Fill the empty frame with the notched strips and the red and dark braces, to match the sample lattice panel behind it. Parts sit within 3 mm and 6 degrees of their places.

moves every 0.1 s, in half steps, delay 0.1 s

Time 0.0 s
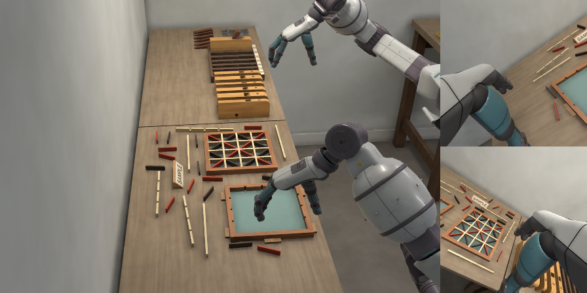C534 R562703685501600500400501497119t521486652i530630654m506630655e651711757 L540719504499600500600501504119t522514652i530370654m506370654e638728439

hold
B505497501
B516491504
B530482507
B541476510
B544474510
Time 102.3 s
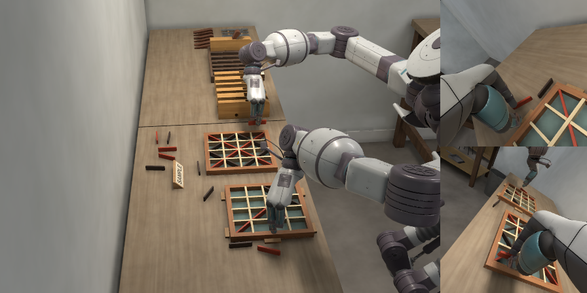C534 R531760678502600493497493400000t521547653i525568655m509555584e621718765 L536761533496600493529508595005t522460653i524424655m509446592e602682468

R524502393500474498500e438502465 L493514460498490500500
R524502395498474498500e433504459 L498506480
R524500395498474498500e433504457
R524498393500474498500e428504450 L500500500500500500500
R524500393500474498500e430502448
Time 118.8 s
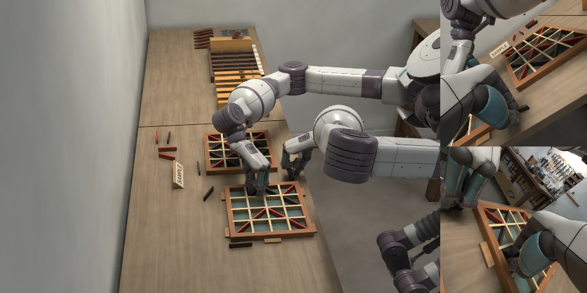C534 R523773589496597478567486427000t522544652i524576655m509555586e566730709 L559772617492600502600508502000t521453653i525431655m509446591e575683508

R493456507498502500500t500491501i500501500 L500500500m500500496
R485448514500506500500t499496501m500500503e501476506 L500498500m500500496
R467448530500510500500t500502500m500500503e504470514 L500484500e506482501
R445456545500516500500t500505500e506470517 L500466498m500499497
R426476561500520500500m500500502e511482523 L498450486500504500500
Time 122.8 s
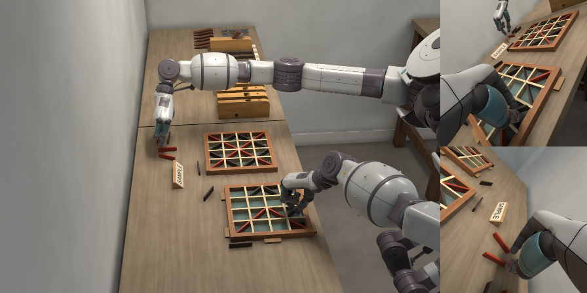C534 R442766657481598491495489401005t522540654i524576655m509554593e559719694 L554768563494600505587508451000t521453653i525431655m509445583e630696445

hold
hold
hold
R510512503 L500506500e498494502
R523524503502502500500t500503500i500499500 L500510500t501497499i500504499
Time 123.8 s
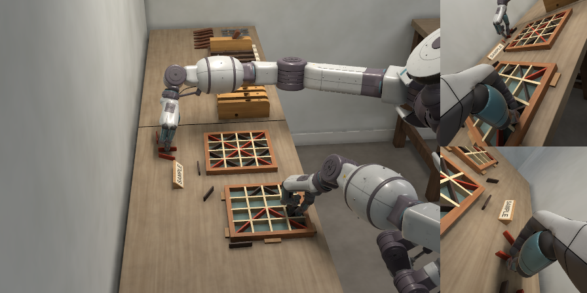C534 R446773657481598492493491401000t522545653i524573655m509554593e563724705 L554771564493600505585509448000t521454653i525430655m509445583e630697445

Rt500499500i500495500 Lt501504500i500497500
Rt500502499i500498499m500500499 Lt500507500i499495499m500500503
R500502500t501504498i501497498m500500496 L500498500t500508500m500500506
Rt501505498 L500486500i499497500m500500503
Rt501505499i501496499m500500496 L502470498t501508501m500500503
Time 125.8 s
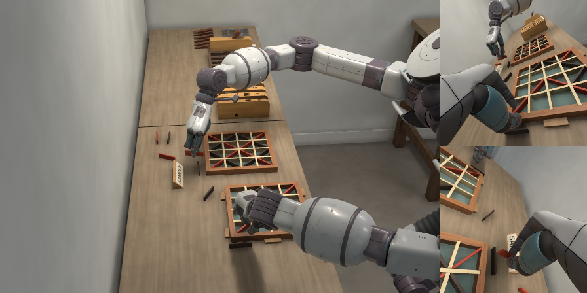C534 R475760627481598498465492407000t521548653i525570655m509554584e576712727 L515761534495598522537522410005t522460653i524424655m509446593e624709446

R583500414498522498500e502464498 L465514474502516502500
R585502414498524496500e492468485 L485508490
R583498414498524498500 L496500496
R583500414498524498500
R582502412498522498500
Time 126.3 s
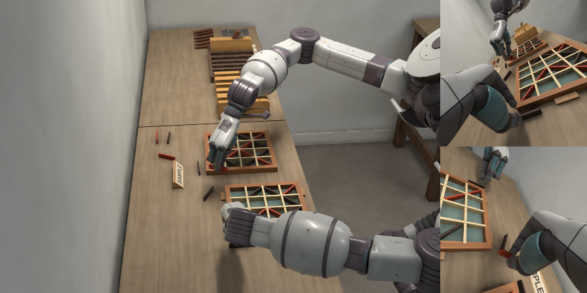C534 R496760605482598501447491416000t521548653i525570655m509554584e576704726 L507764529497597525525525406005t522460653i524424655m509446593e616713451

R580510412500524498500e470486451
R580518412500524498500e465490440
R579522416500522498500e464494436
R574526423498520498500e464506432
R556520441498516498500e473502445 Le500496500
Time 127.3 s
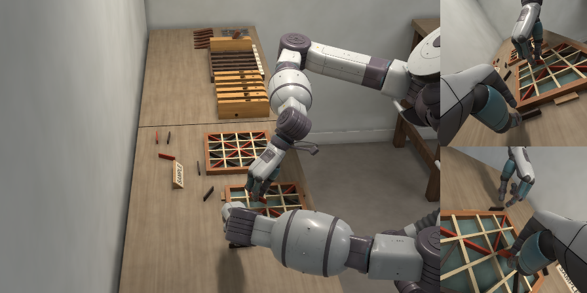C534 R525766575485599505425492435000t521548653i525570655m509554584e564702704 L507764529496597524525525406005t522460653i524424655m509446593e616712451

R500500500
R500504502496502500500
R499512506488504497500 L500500500
R497516508483504496500
R495516507487504493500
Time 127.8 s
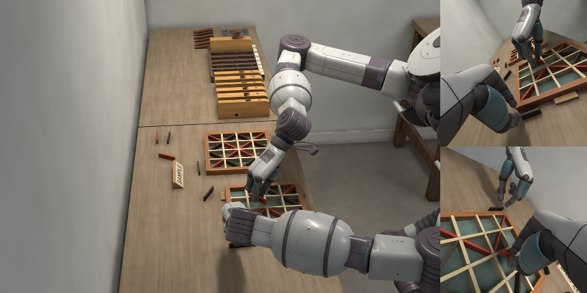C534 R525767575485599502424490436000t521548653i525570655m509554584e564704706 L507764528496597525525525406005t522460653i524424655m509446593e616712451

R494512503496504496500
R494508501505506506500
R498506500509502509500
R502504502507494509500
R502504504507488507500
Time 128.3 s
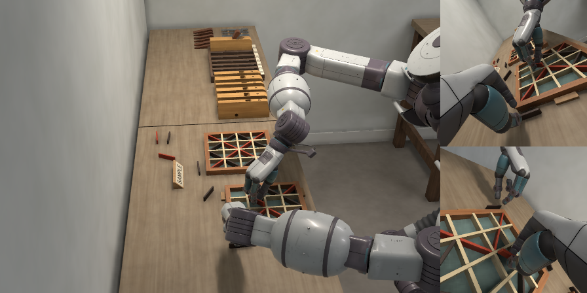C534 R524770576485599500422488439000t522547653i525570655m509554584e565707707 L507764528496597524525525406005t522460653i524424655m509446593e616712451

R502504504505488507500
R502506500505494506500
R502510496502502504500e495498491
R501510494502506502500e495496489
hold
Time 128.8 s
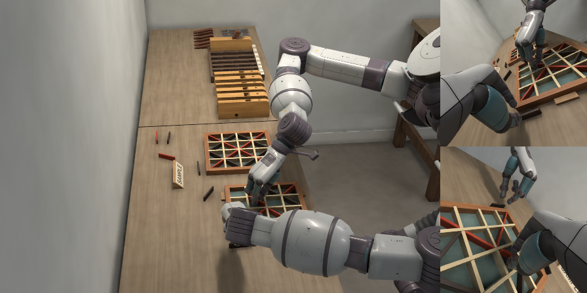C534 R525771576479598503426486434000t522547653i525570655m509554584e564707707 L507764528496597524525525406005t522460653i524424655m509446593e616713451

hold
hold
hold
R500506500 L506506497504500500500
R500510500t501503499i500497499 L514510498508502499500
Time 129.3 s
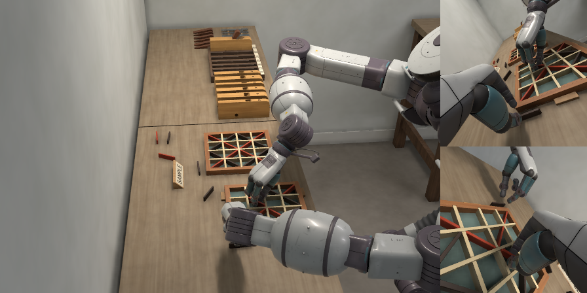C534 R525772576479598504425487435000t521547653i525570655m509554584e564706706 L507764529496597524525525406005t522460653i524424655m509446593e616712451

R502512500t500501500i500499500 L520514498510502501500
R500508500t500499500i500501500 L520514500510502501500
R500508500 L516526498
Rt501498500 L506532499t499499500i500502500
Rt501497501i500501500 L500528500t500496500i501505500
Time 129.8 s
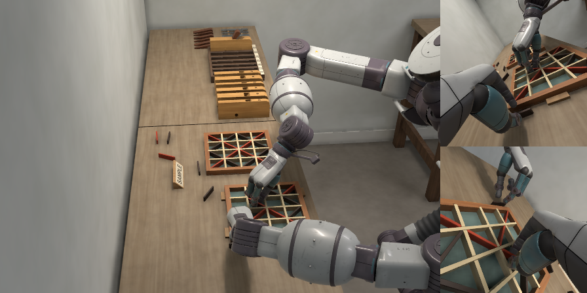C534 R525773576479598504425486435000t521548653i525572655m509554584e564707706 L512768528497595531524531408005t522460653i524424655m509446593e620716449

Rt501495501i500503500 L498518500t500495500
Rt501493501i499504500 L498508500t500495500i501505500
R500504500t501492501 Lt500496500i501505500
R500492500t502491501i500501500 L498506502t499496500i500505500
R500474502t502491501 Lt500500499i500502499
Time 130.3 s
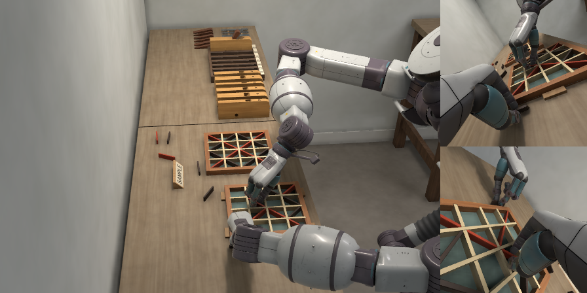C534 R525773576479598504425487435000t521546652i524575655m509554584e564707705 L512772528497595531524531408000t522454653i525430655m509446593e620718449

R495456507t502493501e507470509 L500506502t500497499i501505498m500500497
R485446514 Li501505498m500501496
R463446530498496498500t499501500m500500503 L500506504t500496499
R443460551498494496500t499503500i499500500m500498505 Lm500500496
R421476567497492494500m500498505
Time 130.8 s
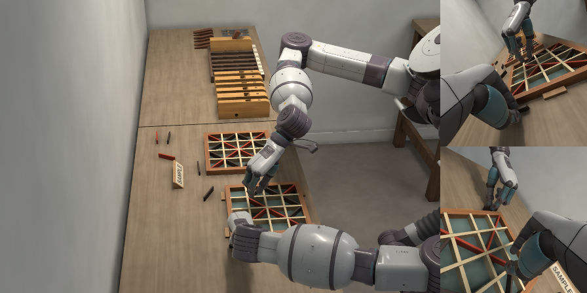C534 R522763578479598503426487434007t522537653i524575655m509554584e566702709 L512772529497595531524531408000t521453653i525431655m509446589e620717449

R412490577497490494500i499501500m500499504e530498555 L498502502i501505498m500500496
R410498579497490494500m500500503e528504549 L498488502
R410498577498490496500m500501502e523506540 L500472500m500499497e502488498
R412498577498490496500m500501502e518508530 L500452500e506476497
R412498579498490496500m500501502e515508522 L504442502500498500500e509474495
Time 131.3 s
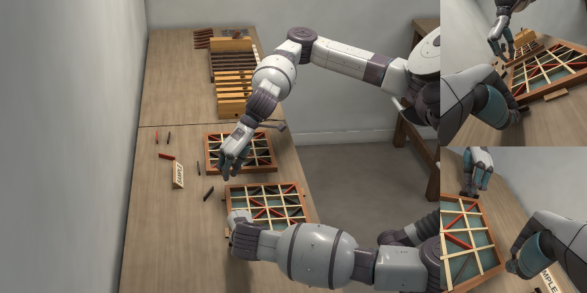C534 R501760596484599500431489429004t522540653i524576655m509553591e573702721 L511770529497595531524531408000t521453653i525431655m509446584e620717449

R412502579497492494500e510516517 L515448510498490498500e523474487
R410502577497492494500m500501501e503520508 L524456517496482498500
R410498577498490496500e498520500 L537474524492472497500
R412498577498490496500 L548488531491466495500
R412500579498490496500 L552496534491464493500
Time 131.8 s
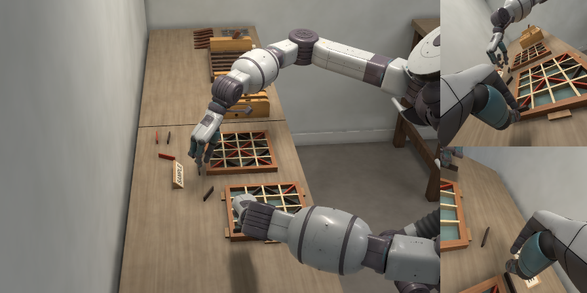C534 R479760616489599496437490423005t522540653i524576655m509554593e574705724 L516758532495596527535527411000t521453653i525431655m509445583e626709445

R412504577500490496500 L552500534491464493500
R410510577500490496500 L550502534491464493500
R412518575500490496500e468526453 L550504534491464493500
R414524574500492496500e465522444 L550508534493464493500e526466495
R419524568500492496500e464522432 L550514534493464493500
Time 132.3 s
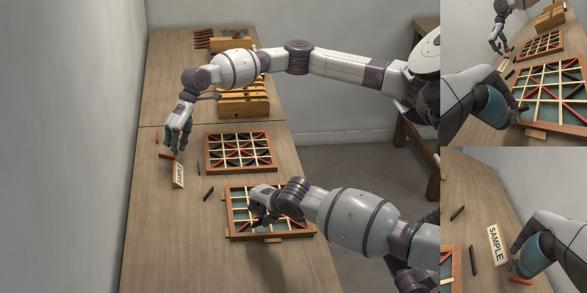C534 R457762635494600493443491418005t522540653i524576655m509554593e570713717 L529759540493598517563518425000t521453653i525431655m509445583e637702441

R437520552e469514439 L548520533493464491500
R460516535502496500500 L546526529493466491500
R482506516 L535522522495474493500
R494500505 L522512516498482496500
L511504507
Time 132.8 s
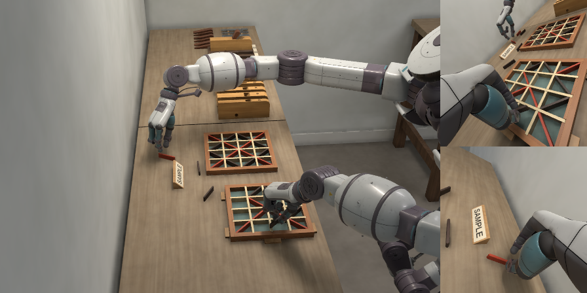C534 R443766647497600492448492415005t522540653i524576655m509554593e563717704 L540764547496599510583509445000t521453653i525431655m509445583e639697441

hold
L500500500
hold
hold
L500506500505500493500
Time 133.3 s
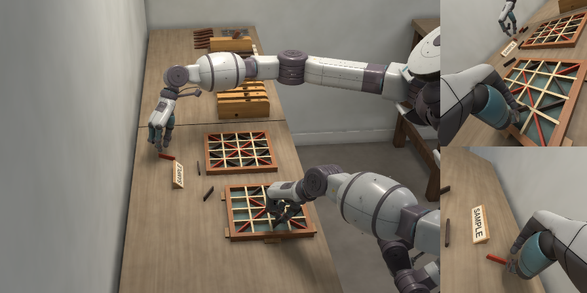C534 R443766647497600493447492415005t522540653i524576655m509554593e563717704 L541764548496599509585508448000t521453653i525431655m509445583e638696441

L502510500509498491500t501497499i500505499
L500512498509500491500
L498512496506504495500
L497510494500506500500
L500506496493504507500
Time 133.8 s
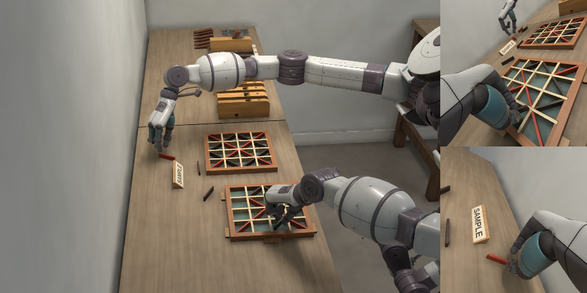C534 R443766647496600493447492415005t522540653i524576655m509554593e563717704 L542766548502599515585506448000t522454653i524431655m509445583e638698441

L500504500491498507500
R500500500 L498504504491492507500
L498504504493488505500
L498504504494488505500
L502508504496496504500
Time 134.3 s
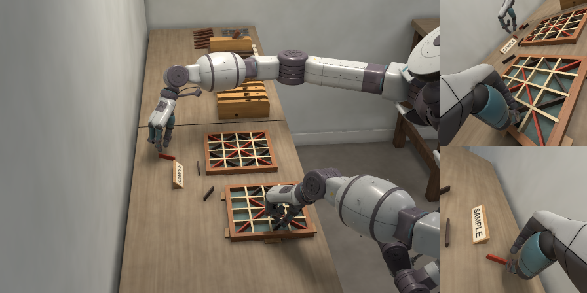C534 R443766647496600493447492415005t522540653i524576655m509554593e563717704 L541768548497600508587507450000t521454653i524431655m509445583e637698442

L504510502496506504500
L504508500
hold
hold
hold
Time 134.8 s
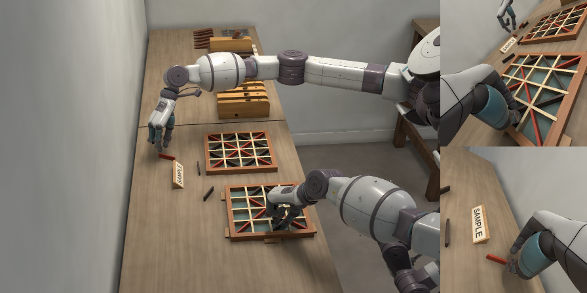C534 R443766647496600493447492415005t522540653i524576655m509554593e563717704 L541769548494600506586508450000t521454653i524431655m509445583e637698442

R507512495 L500504500
R515524488500498500500t500502500i501497500 L500508500i500503499
R517534488t500505500i501494500 L500510500t500499500i500501500
R513536490 L500508500t500501500i500499500
R507530493500500498500t499505500i500494500 L500506500
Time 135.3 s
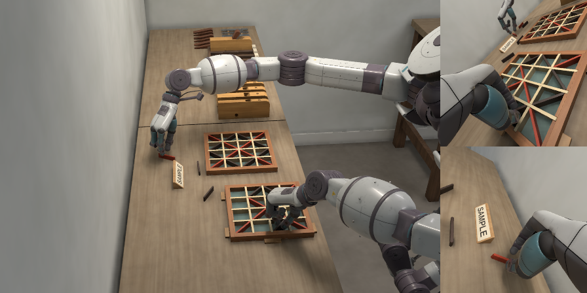C534 R445770645496600493448492415002t522542653i524574655m509554593e564719706 L541770548494600506586508450000t521454653i524431655m509445583e637699442

R504520498t499505500i500494500 Lt500501500i500499500e498492502
Rt500505500i501494500 Lt500502500i500499500
R500504500t501502499i501496498m500500499 Lt500504500i499497500
Rt501504498i501494497m500500496 Lt500507500i499495499
Ri500496498 L500496500i500497500
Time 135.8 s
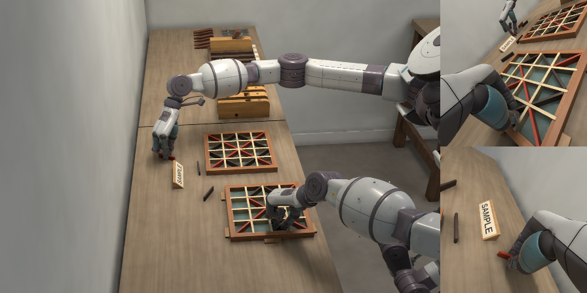C534 R446774645497600493448493415000t521545654i525567656m509554593e565721707 L541771548494600506586508450000t521454652i524429655m509445583e636698442

Ri500499499m500500496 L502480500t501508501i500498500
Ri500500499m500500496 L502460500t501508501
L494442503
R500498502i500500499m500500496 L483434506500498500500t501501501i500499500m500500503
R500484500 L455430511500496500500t500497501m500499504e472482515
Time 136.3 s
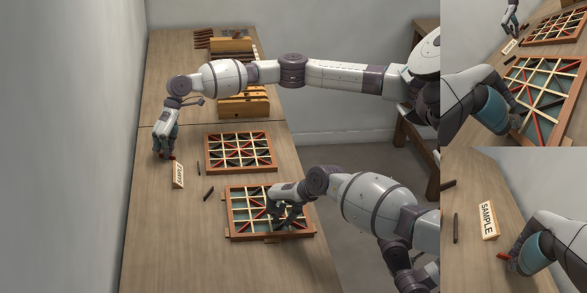C534 R446774644497600493448493415000t521543654i525565655m509555586e564721707 L541764548494600506586508450007t522463653i524425655m509445583e637696442

R502468500 L429432516500492500500m500498504e449478528
R511452491 L410448522498490498500m500500503e430472538
R524444479500504500500 L400462526498488500500m500500503e421468549
R546446459500508500500 L396482526498488500500m500502505e420474554
R566458442500510498500t502507498i500500499m500500499 L396494526498488502500e422482555
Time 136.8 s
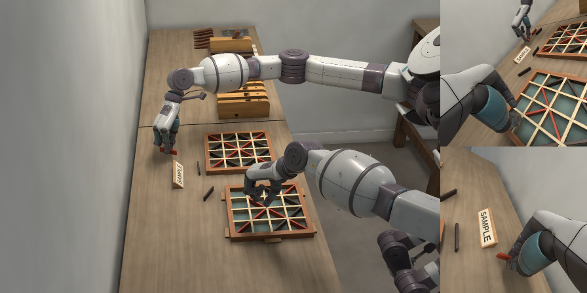C534 R449766643497600493447493415000t521543654i525565655m509555584e566717709 L524750553495600505589507456005t522460654i524425655m509444589e624690450

R577474431498510498500e528468547 L396500524498488502500e426486557
R580490426498512496500 L396502524498488502500e428488559
R584500426498512496500 L398502524500488502500e432494558
R584500426498512498500 L404504523498488504500e438494557
R582500426498512498500 L425502517498492504500
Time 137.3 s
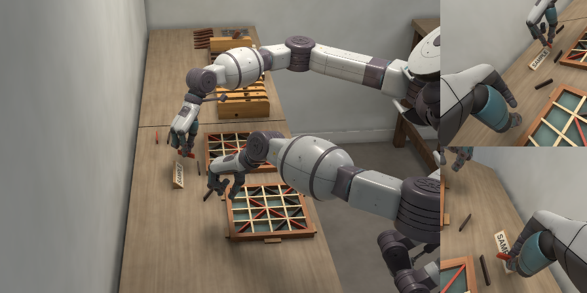C534 R467760626498600493439493421000t521543654i525565655m509555583e572709720 L498749559495600504593506465005t522460654i524424655m509446592e605686464

R582500426498512498500 L453500511498494504500
R584502424498512496500 L478500503
R584502424498512496500e500476496
R584508424498512498500e497480492
R582518426498512498500e495484489 L500502500500500500500
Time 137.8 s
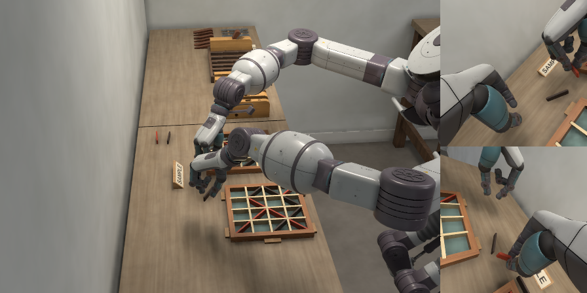C534 R488760607498600492430493429000t521543654i525565655m509555583e574703723 L486749562493600503595508469005t522460654i524424655m509446592e597686471

R580524428498512498500
R573528435498510496500
R557524449500508498500
R536514466500506498500
R518506484
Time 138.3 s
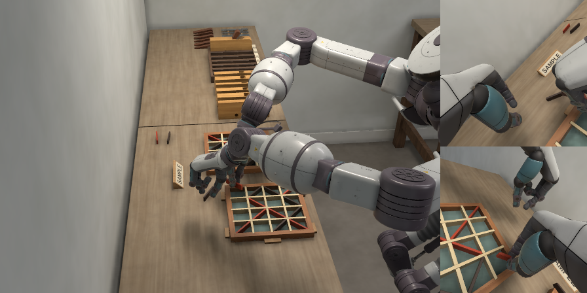C534 R507765590498600491424493436000t521543654i525565655m509555583e571702718 L486749562493600503595507469005t522460654i524424655m509446592e597686471

hold
hold
hold
hold
R498506498497502492500
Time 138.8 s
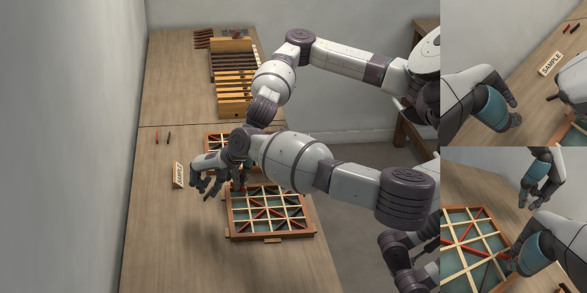C534 R509766588499600491423493437000t521543654i525565655m509555583e571702717 L486749562493600503595508469005t522460654i524424655m509446592e597686471

R496510496494504487500e498506498
R494514499492506487500e498508498
R494514501495506493500e500504502
R496512502502506502500
R496506502507504509500
